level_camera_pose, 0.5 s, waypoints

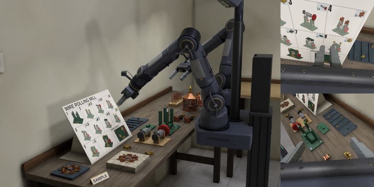R 224 393 2169, -66 61 -45, -50 9 86, 110. L -119 452 1780, -62 74 27, 37 -3 93, 12. Camera 670, 0 22 98, 100 2 0
R556598792434561455450509586110 L470613695438574527537497593012

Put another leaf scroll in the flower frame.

L480626720454571554574497567012
